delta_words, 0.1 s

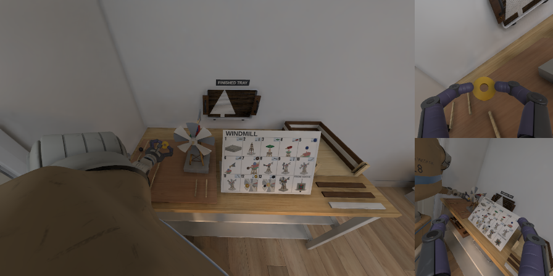R 444 267 -33, -63 7 77, 73 -30 62, 126, tips 0 -74 146, 0 74 147. L -235 532 562, 19 25 95, 83 48 -29, 34, tips 0 26 130, 0 -25 131. Base. Head 48 41. Camera 632, 0 66 75, 100 0 0

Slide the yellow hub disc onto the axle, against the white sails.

R right 0 tipaway 0 L right 27 up 18 near 57 tipaway 10 cw 10 tipleft 6 close 15t500489495i500517492 B500500500
